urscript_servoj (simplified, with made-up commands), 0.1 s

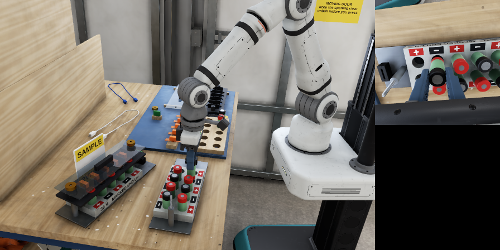R joints -27 24 108 0 48 40, 501 228 97, 0 0 -100, 22 98 0, 25. Torso joints 441. Camera 550 1066 667, -4 -88 -47, -100 3 2
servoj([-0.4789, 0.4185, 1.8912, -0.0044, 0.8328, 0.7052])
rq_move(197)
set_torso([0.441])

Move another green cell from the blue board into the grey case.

servoj([-0.4787, 0.4215, 1.8925, -0.0044, 0.8289, 0.7051])
rq_move(255)
